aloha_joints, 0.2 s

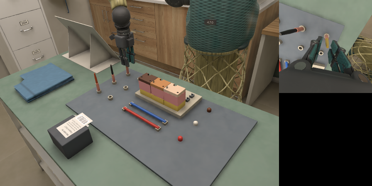R joints 157 29 -5 137 -59 -29 -34, 489 -345 104, 0 1 -100, -96 29 0, 29. Torso joints 648. Base. Camera 1342 215 618, -70 -42 -58, -45 89 -10
[2.742, 0.512, -0.085, 2.388, -1.038, -0.500, -0.591, 0.26, 0.648, 0.000, 0.000, 0.000]

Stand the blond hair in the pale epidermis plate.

[2.742, 0.512, -0.084, 2.388, -1.037, -0.501, -0.592, 0.01, 0.648, 0.000, 0.000, 0.000]
